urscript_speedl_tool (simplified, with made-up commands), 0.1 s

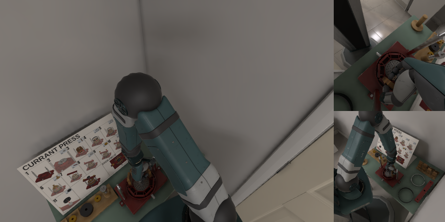R -90 796 336, 47 79 39, -49 60 -64, 11, tips 18 26 108, 18 59 108, 6 44 66. Base. Camera 874, 0 72 69, 100 0 0

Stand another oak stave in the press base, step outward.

speedl(in_tool([0.000, 0.000, 0.000, 0.00, 0.00, 0.00]), a=5)
rq_move(255)
set_thumb([0.000, 0.000, 0.000])
set_index([0.000, 0.000, 0.000])
set_middle([0.000, 0.000, 0.000])
set_base([0.000, 0.000, 0.00])
